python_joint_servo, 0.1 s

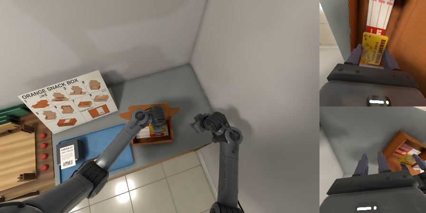R joints 6 -3 2 85 -52 -75 -3, 481 -127 160, 19 25 -95, -80 61 0, 30. L joints 12 1 -22 74 -42 -83 -8, 430 69 107, -1 0 -100, 95 32 -1, 59. Torso joints 689. Base. Head 12 68. Camera 216 12 977, 37 8 -93, 21 -98 0
right.servo_j([0.107, -0.049, 0.036, 1.489, -0.900, -1.310, -0.054])
right.gripper.move(0.030)
left.servo_j([0.202, 0.010, -0.390, 1.285, -0.739, -1.441, -0.134])
left.gripper.move(0.059)
torso.move(0.689)
base.move(0.000, 0.000, 0.000)
head.move(0.209, 1.186)

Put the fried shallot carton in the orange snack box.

right.servo_j([0.107, -0.050, 0.037, 1.488, -0.901, -1.311, -0.054])
left.servo_j([0.266, 0.023, -0.496, 1.148, -0.655, -1.324, -0.131])
left.gripper.move(0.058)
head.move(0.206, 1.186)
